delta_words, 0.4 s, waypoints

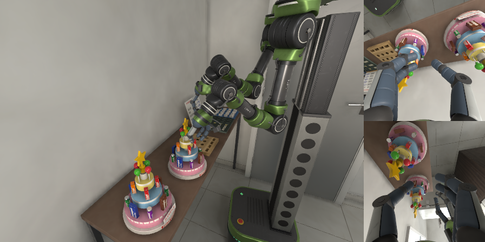R 81 323 786, -12 97 -21, 85 -1 -53, 43, tips 0 -31 145, 12 29 147, -12 30 147. L 45 382 636, -21 94 27, -79 0 -62, 27, tips 0 23 145, 12 -22 147, -12 -21 147. Base. Camera 1514, -2 42 91, 100 5 0

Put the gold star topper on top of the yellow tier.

R right 35 down 3 near 19 tipaway 0 close 1t500500500i500500500m500500500 L left 1 close 1t500499500i500500500m500500500 B500500500
